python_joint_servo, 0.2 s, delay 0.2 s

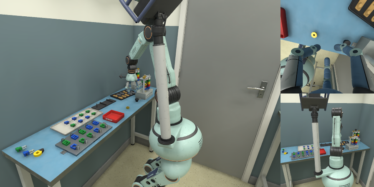R joints 29 5 119 5 48 71, 324 -188 136, 0 -1 -100, -24 -97 1, 43, tips 0 -29 146, 26 15 146, -26 14 146. Torso joints 244. Base. Camera -291 897 597, 41 -84 -36, -89 -45 3
arm.servo_j([0.512, 0.089, 2.082, 0.093, 0.831, 1.244])
arm.gripper.move(0.043)
arm.move_thumb(0.000, -0.029, 0.146)
arm.move_index(0.026, 0.015, 0.146)
arm.move_middle(-0.026, 0.014, 0.146)
torso.move(0.244)
base.move(0.000, 0.000, 0.000)

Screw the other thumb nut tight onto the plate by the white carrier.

arm.servo_j([0.349, 0.146, 2.206, 0.086, 0.639, 0.787])
arm.gripper.move(0.042)
arm.move_thumb(0.000, -0.029, 0.147)
arm.move_index(0.025, 0.015, 0.147)
